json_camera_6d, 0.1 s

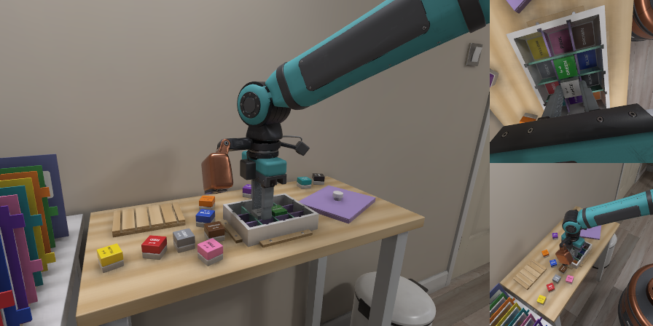R 36 101 599, -1 96 26, 43 24 -87, 32. Camera 294, 1 -96 -27
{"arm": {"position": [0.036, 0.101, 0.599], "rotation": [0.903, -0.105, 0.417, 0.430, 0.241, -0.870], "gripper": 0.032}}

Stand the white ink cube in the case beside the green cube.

{"arm": {"position": [0.036, 0.100, 0.599], "rotation": [0.903, -0.101, 0.418, 0.430, 0.248, -0.868], "gripper": 0.045}}
